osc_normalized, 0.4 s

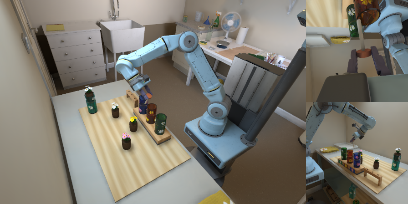R 437 -185 246, -31 63 -71, -89 -45 -1, 31. Base. Camera 790 405 762, -44 -65 -62, -85 52 6

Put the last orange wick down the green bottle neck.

[-0.123, 0.449, 0.078, 0.337, 0.171, -0.009, 0.19, 0.000, 0.000, 0.000]
